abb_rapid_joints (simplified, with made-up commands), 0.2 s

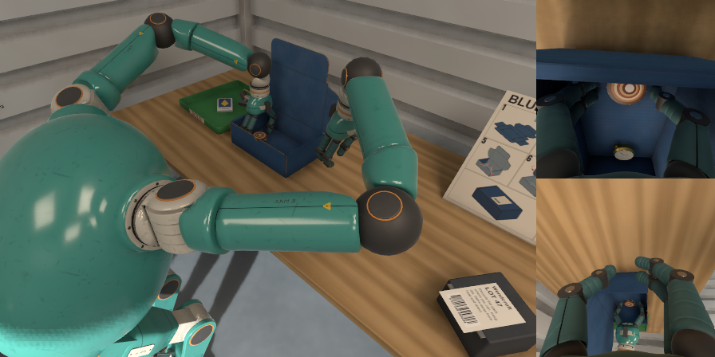R joints 119 90 -62 109 110 -89 -125, 509 -245 936, 14 22 -97, -99 9 -12, 26, tips 0 -22 146, 12 21 147, -12 21 146. L joints 140 52 -104 91 -68 74 63, 551 80 819, 0 0 -100, 100 2 0, 72, tips 0 43 145, 12 -45 146, -12 -47 146. Torso joints 305. Base. Camera -54 -616 1424, 51 56 -65, 74 -68 0
T_ROB_R: MoveAbsJ [119.1,89.6,-62.4,108.5,110.2,-88.6,-125.0], v10, fine, tool0;
T_ROB_R: g_MoveTo 25.7;
T_ROB_R: Set_thumb [0.0,-21.9,145.7];
T_ROB_R: Set_index [11.5,20.8,146.7];
T_ROB_R: Set_middle [-11.5,21.0,146.3];
T_ROB_L: MoveAbsJ [140.1,51.9,-103.6,91.1,-67.9,74.4,63.4], v10, fine, tool0;
T_ROB_L: g_MoveTo 71.7;
T_ROB_L: Set_thumb [0.0,42.7,145.2];
T_ROB_L: Set_index [11.5,-45.2,146.0];
T_ROB_L: Set_middle [-11.5,-46.9,146.0];
Set_torso [305.2];
Set_base [0.0,0.0,0.0];

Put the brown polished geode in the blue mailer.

T_ROB_R: g_MoveTo 25.3;
T_ROB_R: Set_thumb [0.0,-21.9,145.8];
T_ROB_R: Set_index [11.5,21.0,146.8];
T_ROB_R: Set_middle [-11.5,20.5,146.2];
T_ROB_L: MoveAbsJ [140.1,51.9,-103.6,91.2,-68.0,74.3,63.5], v10, fine, tool0;
T_ROB_L: g_MoveTo 70.0;
T_ROB_L: Set_thumb [0.0,43.1,145.2];
T_ROB_L: Set_index [11.5,-44.7,147.1];
T_ROB_L: Set_middle [-11.5,-45.3,147.0];
Set_base [0.1,0.0,0.0];
